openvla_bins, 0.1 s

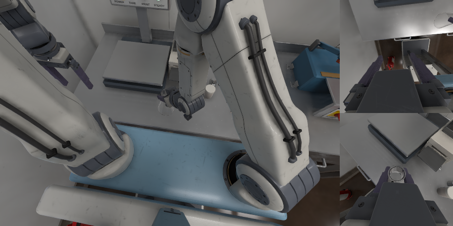R -27 -82 688, -38 -20 90, 83 -50 24, 36. L -315 -99 517, 0 44 90, 99 14 -7, 80. Camera 755, 0 -44 -90

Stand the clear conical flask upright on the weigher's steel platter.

128 128 128 128 128 128 85 128 128 128 128 128 128 255
